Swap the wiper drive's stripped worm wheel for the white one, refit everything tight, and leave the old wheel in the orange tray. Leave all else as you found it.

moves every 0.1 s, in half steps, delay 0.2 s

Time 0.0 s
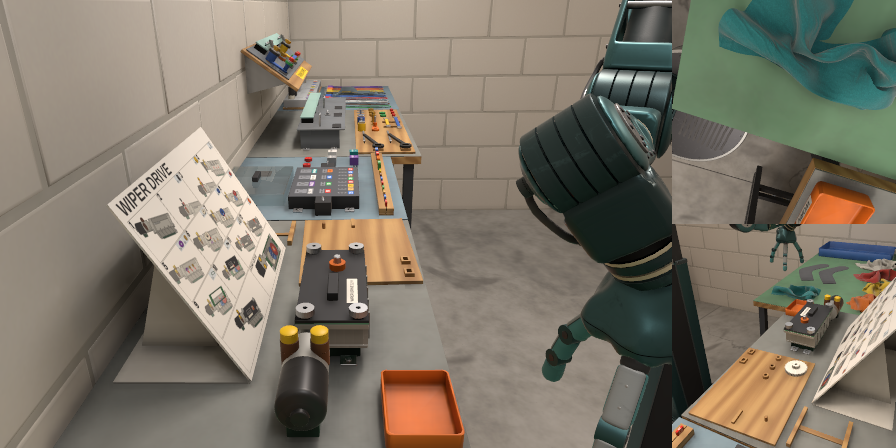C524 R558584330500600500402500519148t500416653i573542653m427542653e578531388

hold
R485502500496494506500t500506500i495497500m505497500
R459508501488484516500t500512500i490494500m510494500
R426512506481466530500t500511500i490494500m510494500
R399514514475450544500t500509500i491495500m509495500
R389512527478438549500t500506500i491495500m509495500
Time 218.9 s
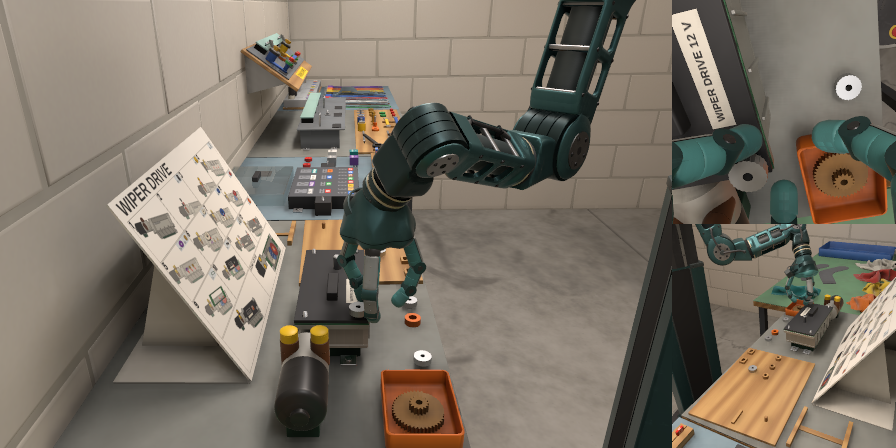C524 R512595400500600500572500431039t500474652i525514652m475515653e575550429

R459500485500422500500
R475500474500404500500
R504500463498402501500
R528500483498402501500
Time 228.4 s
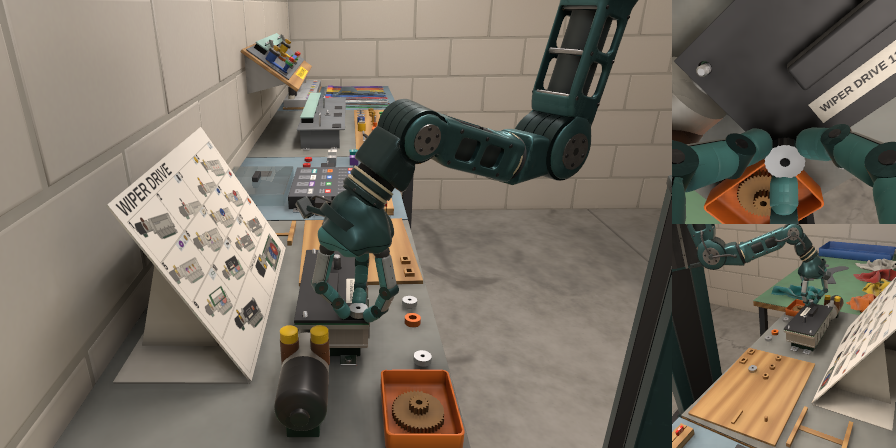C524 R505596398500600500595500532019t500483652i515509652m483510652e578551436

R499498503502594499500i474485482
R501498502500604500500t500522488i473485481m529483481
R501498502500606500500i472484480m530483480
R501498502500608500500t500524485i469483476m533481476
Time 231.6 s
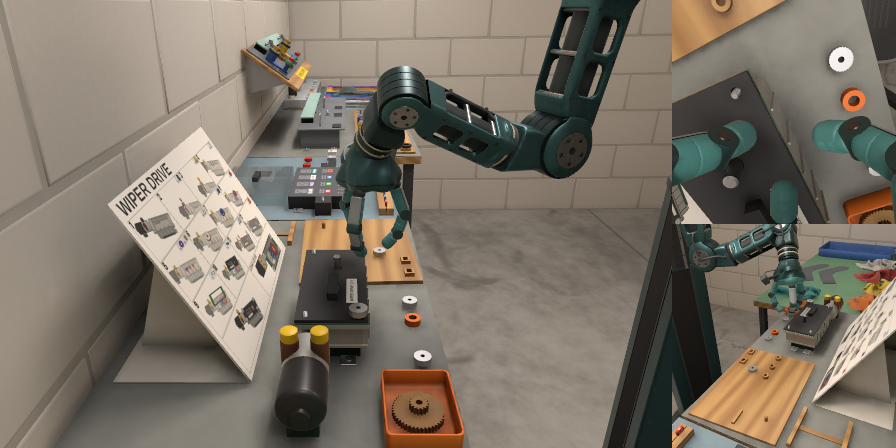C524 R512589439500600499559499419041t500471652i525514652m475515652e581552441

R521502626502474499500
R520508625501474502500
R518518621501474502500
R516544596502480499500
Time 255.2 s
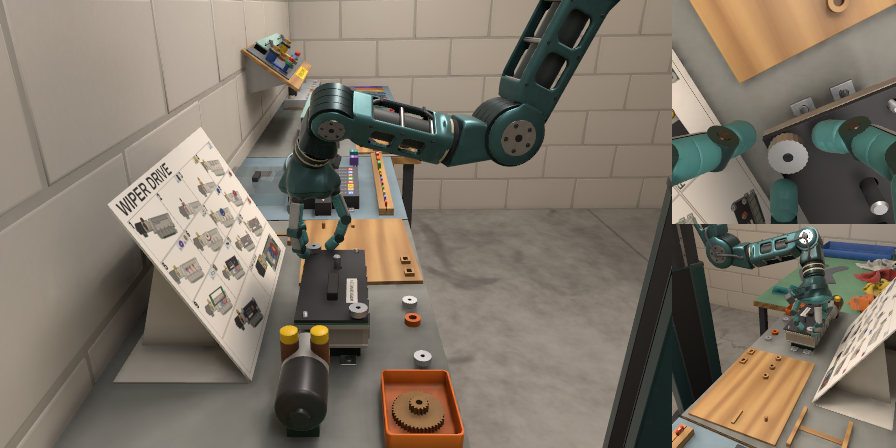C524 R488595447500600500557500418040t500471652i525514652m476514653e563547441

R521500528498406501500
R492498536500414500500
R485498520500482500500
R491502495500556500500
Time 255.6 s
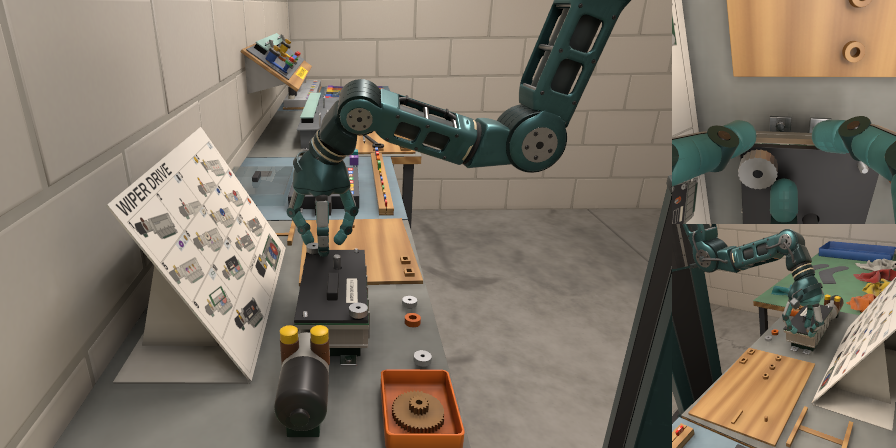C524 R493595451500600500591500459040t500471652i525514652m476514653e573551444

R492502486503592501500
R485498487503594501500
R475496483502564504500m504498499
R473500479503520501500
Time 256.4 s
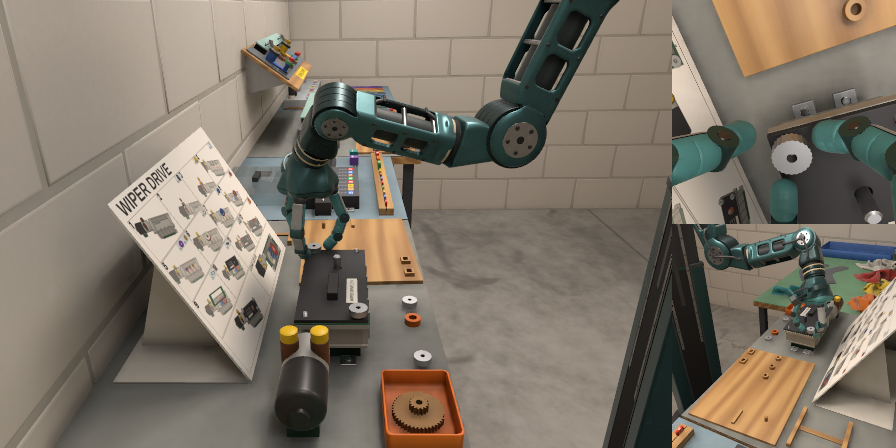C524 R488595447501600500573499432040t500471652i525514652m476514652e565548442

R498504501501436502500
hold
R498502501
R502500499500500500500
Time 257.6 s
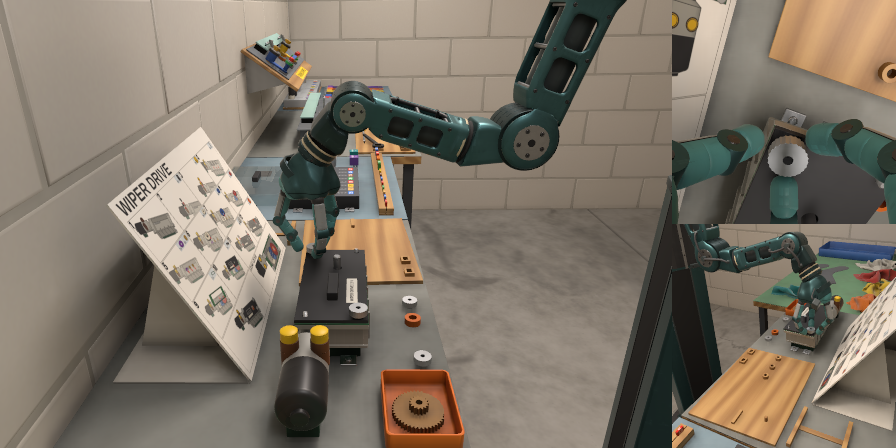C524 R488595447500600500598500483028t500479652i520512652m480512652e571550445

Rt500505500i496498500m504498500
Rt500502500i499500500m502499500
Rt500510495i487493493m513493493
Rt500520488i475485483m525485483
Rt500527483i466481474m533481474
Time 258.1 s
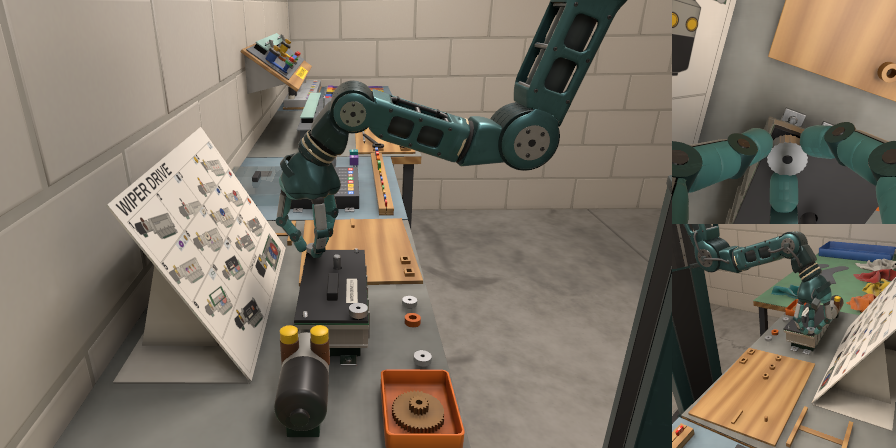C524 R488595447500600500598500483022t500483653i518510653m482510653e571550445

R501498502500508500500t500525484
R502498504500546500500m531482476
R503498503500586500500
R503498503500606500500
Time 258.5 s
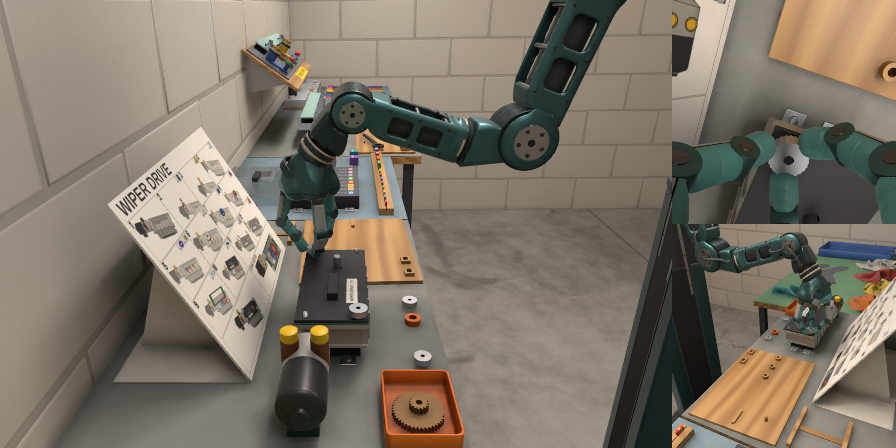C524 R488596447500600500598500481018t500485651i517510652m485509651e570550445

R503498503502612499500
R503498503502612499500
R504498500502612499500
R504498500500612500500
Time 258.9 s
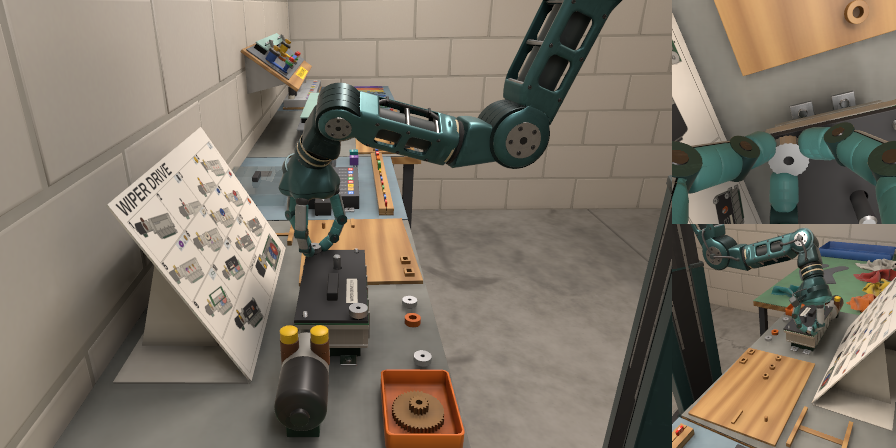C524 R488596447500600500553500415018t500485651i517510652m485509651e561547441

R504498500500604500500
R504498498502566499500
R499496498502526499500
Rt500522487i470483477m534481475
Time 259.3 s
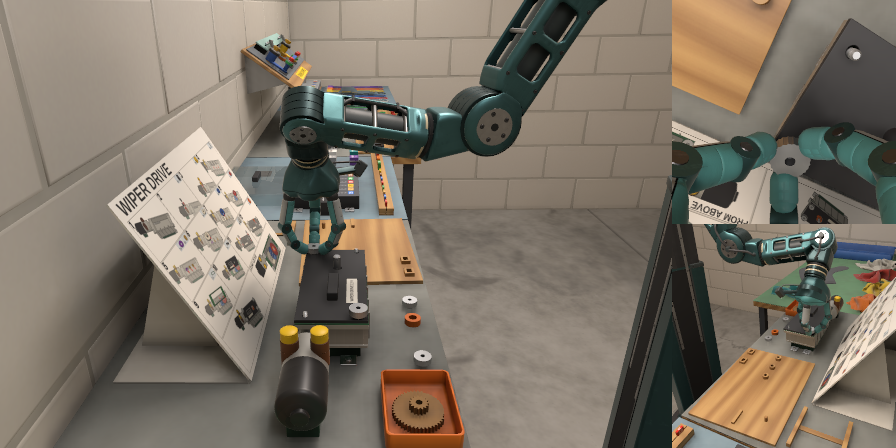C524 R489596448500600500487500401018t500486651i516509651m483510651e552542439

hold
R496498500t500517490i477487484m528485483
Rt500506497i491495496m510494496
Rt500499500i501500500m500500501
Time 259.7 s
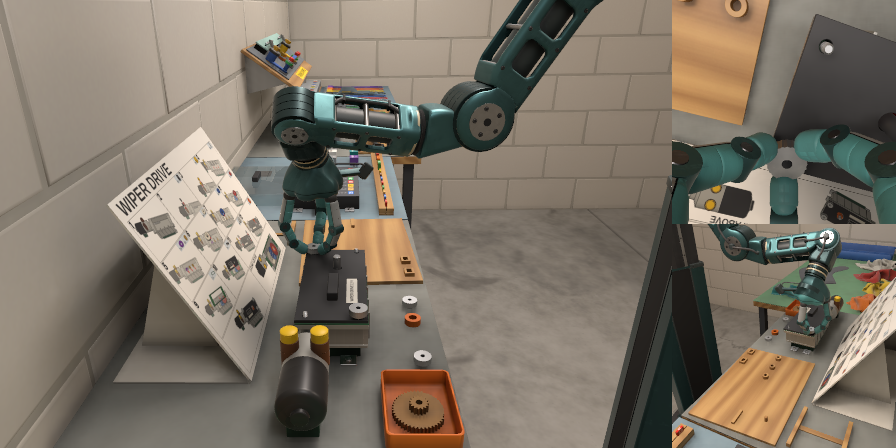C524 R490596447500600501476501403017t500486650i514508651m482510652e550541439

Rt500499500m499500500
Rt500499499i501501499m499501499
Rt500498499i501500499m498501499
hold
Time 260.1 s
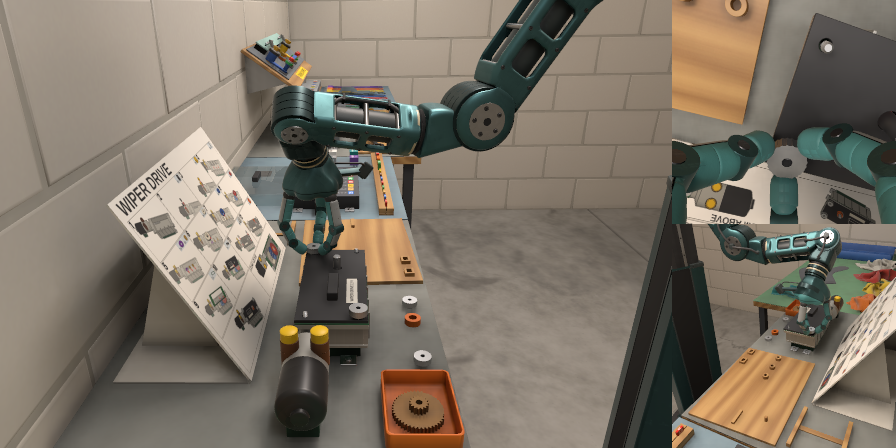C524 R489595447500600501476501403022t500484651i517510652m481511653e550541439

Rt500499500m499500500
R499500498500492500500m501499500
R497500499498460501500
R498500501498426501500i498499499
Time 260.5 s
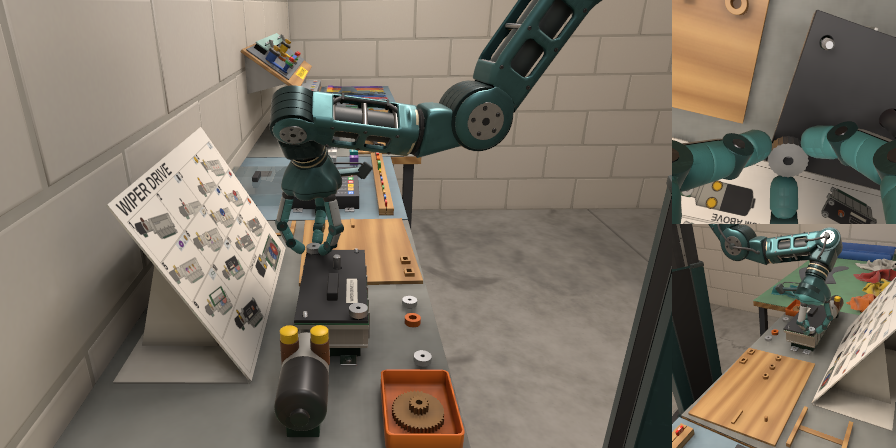C524 R489595448500600500476500403026t500482650i519511651m479512652e550541439

R500500500500410500500t500501500
R500500500500414500500
R500500500501446502500i498499499
R499500503501480502500
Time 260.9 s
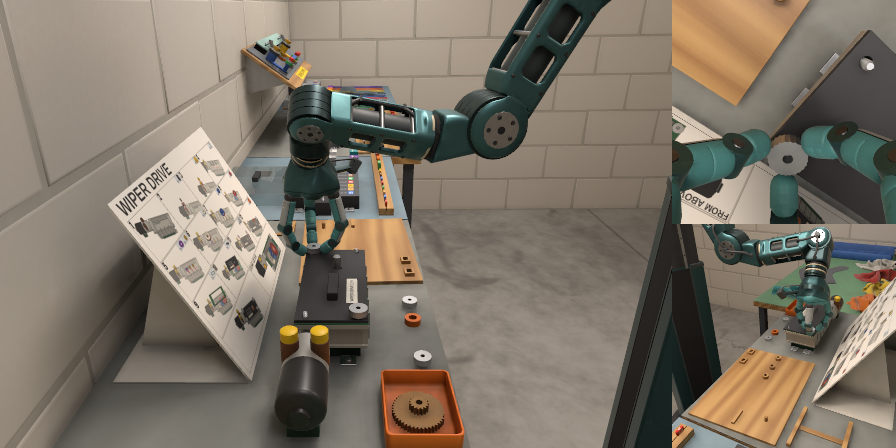C524 R489595447500600500521500402025t500482651i518511651m480511652e557545440

Ri497499499
hold
Rt500499502i502501501m502499500
R500500500t500501502m503498500
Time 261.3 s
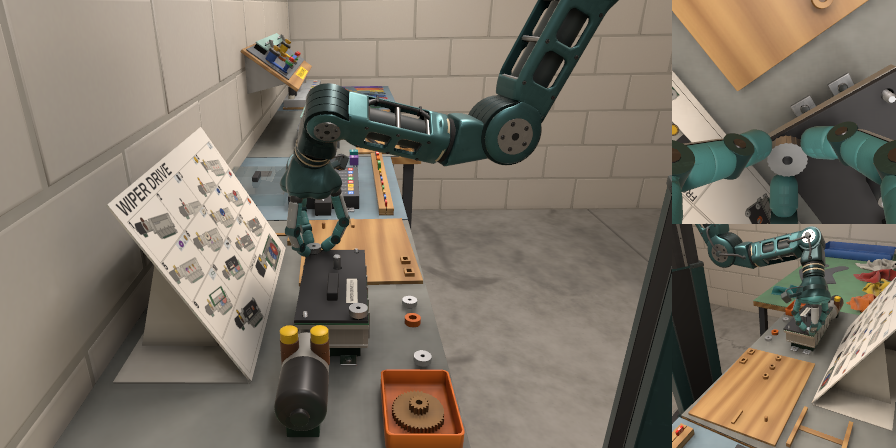C524 R489595447500600500544500410024t500482651i518511651m480511652e561547441

Rt500502501i502501501m504498500
Rt500504500m499500500
Rt500505500
Rt500504498i494497498m507496497
Rt500511494i485491493m517490492
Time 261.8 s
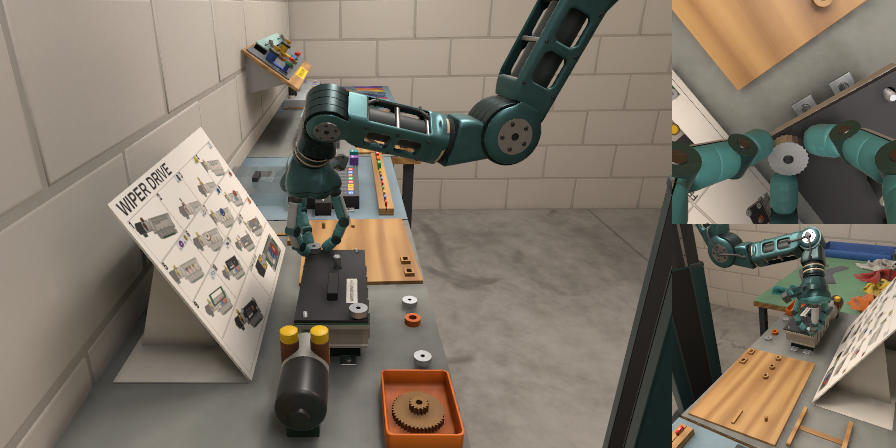C524 R488595447500600500544500410024t500483652i520512652m482511653e561547441

Rt500512493i484491492m518490491
R502500499500506500500t500514492i482490490m520488489
R502500499499538498500t500516491i479488488m523487487
R504500498499574498500t500518489i476486485m526485483
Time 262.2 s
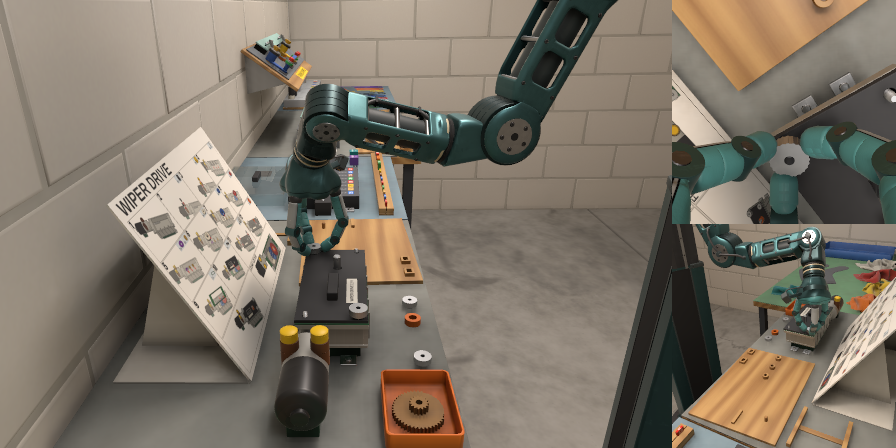C524 R488595448500600500544500410020t500486652i518510651m483510652e561546441

R504500498500592500500t500521488i473484482m528483481
R504498498502588499500t500523485i470482478m529483478
R505498498501558497500t500524484i468481476m529483478
Rt500524485i467480476m528483478
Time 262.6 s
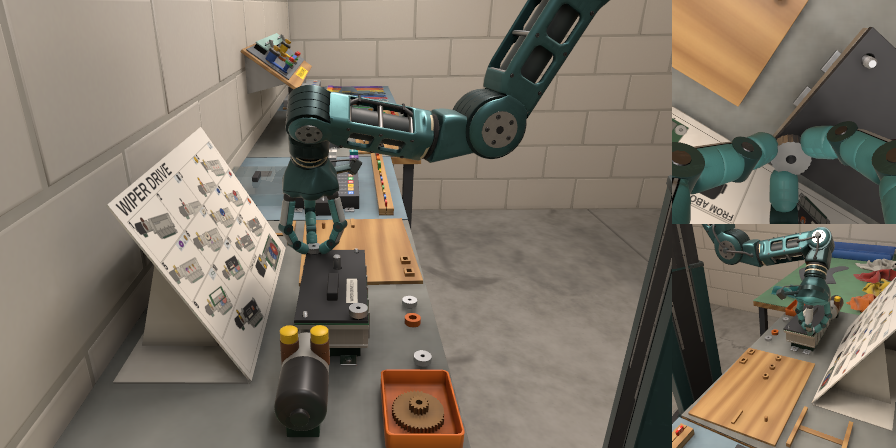C524 R488596448499600500493500400017t500487651i519511651m486508651e552542439

Ri468480476
R505498496500504500500
hold
Ri468480476
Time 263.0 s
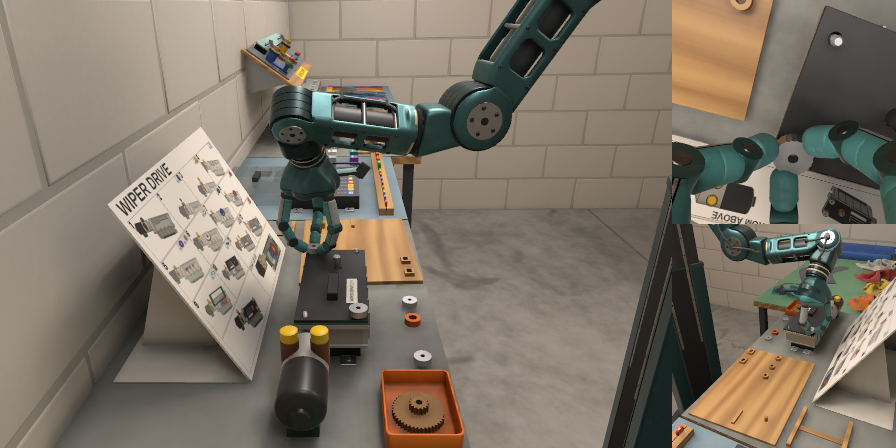C524 R488596448500600500477500403017t500487651i519511651m486508651e550541439

Rt500518490i475484484m522487485
Rt500506497i491494496m508495496
Rt500499500i500500501m499500500
Rt500499500i501500500
Rt500499500i501501500m499501500
Rt500499499i502501499m499500499
Rt500494499i505503500m496502500
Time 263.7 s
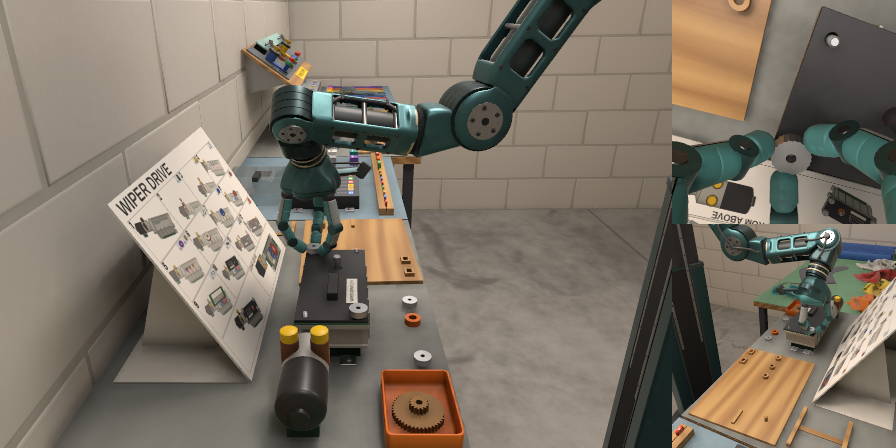C524 R489595448500600500477500403022t500484652i520512652m484510652e550541439

Rt500488500i506504500m492504500
Rt500489501i504502501m492505501
Rt500494501m495503501
R500496500500498500500i499500501m499501501
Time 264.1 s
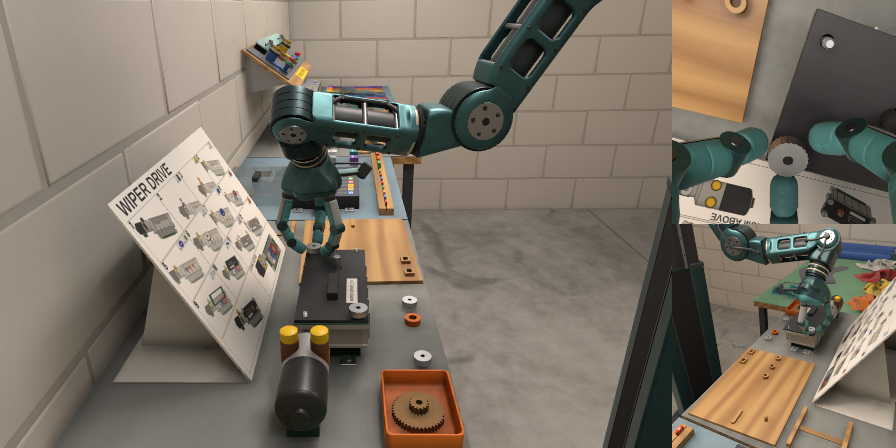C524 R489596447500600500476500403033t500477651i524514652m480512651e550541439

R502474499500484500500i499499500
R506452493500468500500
R519458479500458500500
R533478461500454500500
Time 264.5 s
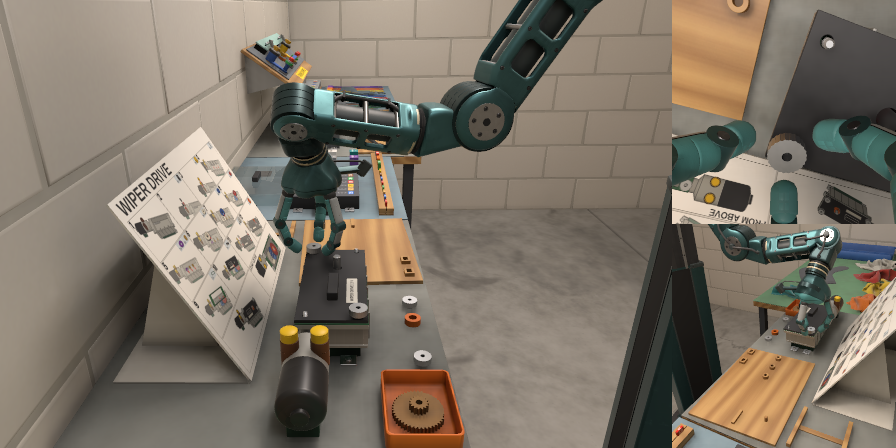C524 R489593447500600500481500402041t500471652i525515653m475514653e551541439

R543492453500450500500
R544498450500448500500
R542500451500448500500
R542500451500448500500
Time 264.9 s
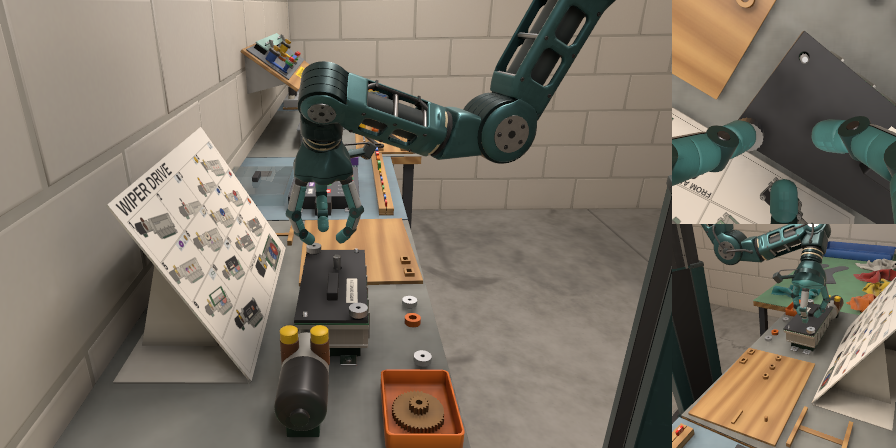C524 R496587439500600500519500402041t500471652i525514653m475514653e563547437

R542500451500444500500
R542500451499442498500
R542500451497440499500
R542500451498438501500
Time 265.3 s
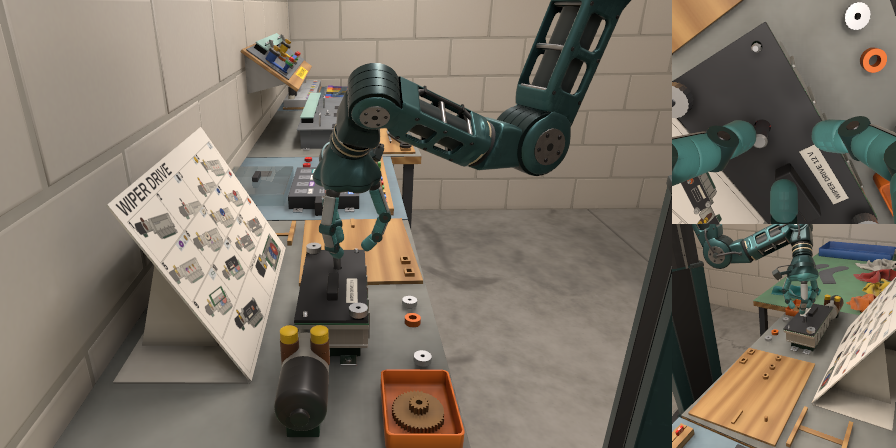C524 R504587429500600501552501415041t500471652i525514653m475514653e572550437

R542502451500438500500
R542500451500440500500
R540500452497440499500
R540500452497438499500
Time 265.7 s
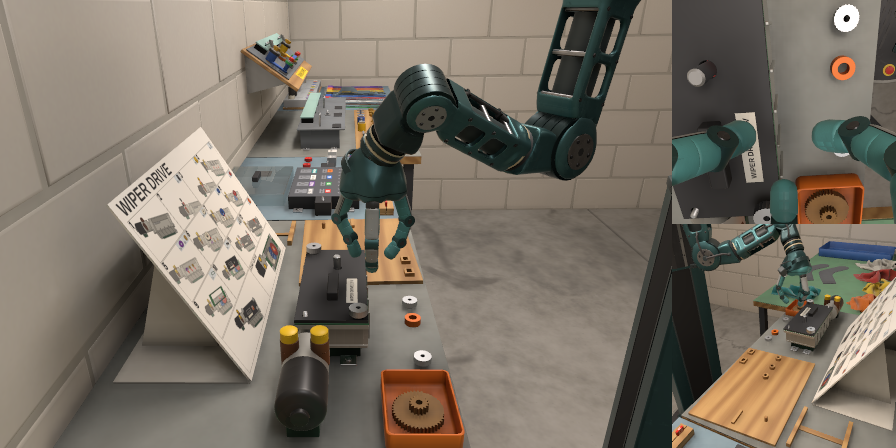C524 R514587417500600501588501452041t500471652i525514653m475514653e585553439

R542500451497438499500
R543506453500440500500
R536534458500446500500
R529566466497456499500
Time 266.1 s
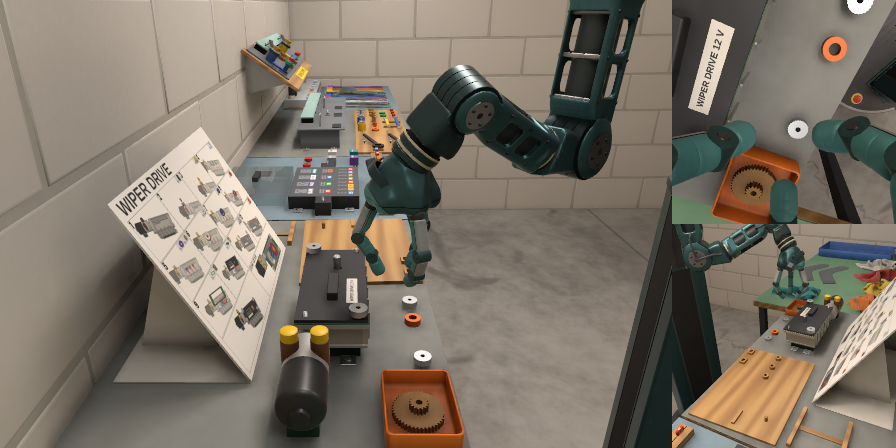C524 R522587408500600500600500490041t500471652i525514653m475514653e590553442

R517588479497474499500
R506590493
R502574499
R501550502
